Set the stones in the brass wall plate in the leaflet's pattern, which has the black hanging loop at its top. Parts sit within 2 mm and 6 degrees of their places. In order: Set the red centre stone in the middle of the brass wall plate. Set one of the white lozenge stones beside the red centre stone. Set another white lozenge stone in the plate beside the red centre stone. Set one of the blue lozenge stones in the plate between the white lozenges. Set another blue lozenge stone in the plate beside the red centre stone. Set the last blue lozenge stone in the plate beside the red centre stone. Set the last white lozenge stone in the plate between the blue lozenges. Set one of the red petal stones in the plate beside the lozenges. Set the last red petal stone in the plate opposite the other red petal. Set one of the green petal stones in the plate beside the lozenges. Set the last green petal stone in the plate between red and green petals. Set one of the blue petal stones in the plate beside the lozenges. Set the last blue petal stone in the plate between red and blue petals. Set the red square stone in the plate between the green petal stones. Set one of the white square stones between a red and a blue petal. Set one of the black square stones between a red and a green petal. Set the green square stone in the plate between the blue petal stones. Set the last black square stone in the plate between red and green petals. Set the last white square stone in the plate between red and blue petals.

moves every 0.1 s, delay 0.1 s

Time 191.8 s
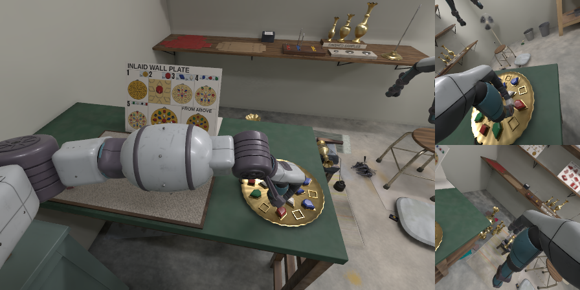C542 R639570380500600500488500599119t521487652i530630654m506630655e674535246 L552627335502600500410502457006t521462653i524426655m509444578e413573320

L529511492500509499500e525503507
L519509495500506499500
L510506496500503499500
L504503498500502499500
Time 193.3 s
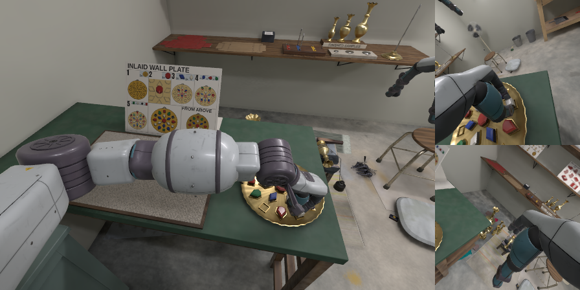C542 R639570380500600500488500599119t521487652i530630654m506630655e674534246 L562633332503600499406502466006t521462653i524426655m509444578e421575322

hold
L500501500t502491498i501508498
L500502500t501497499i501503499
Lt500501500i500499500
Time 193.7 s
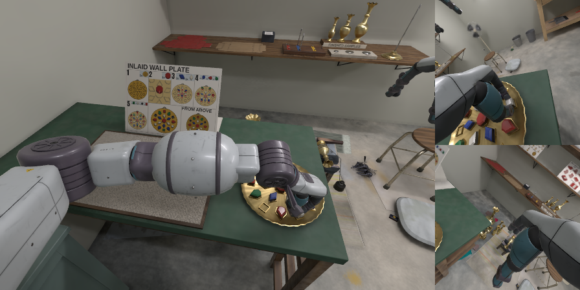C542 R639570380500600500488500599119t521487652i530630654m506630655e674534246 L562634332503600499406502466007t521462653i524426655m509444578e421576322

hold
L500500500t500501500i500499500
Lt500501500i500499500
Lt500502500i499498500
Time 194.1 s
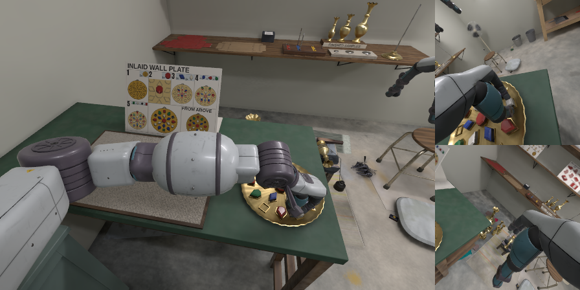C542 R639570380500600500488500599119t521487652i530630654m506630655e674534246 L562634332503600499406502466009t521464653i524424655m509444578e421576321

hold
Lm500500501
Lt501500500i500497500m500500502
Lt501499500m500501509
Lt500499500m500501506
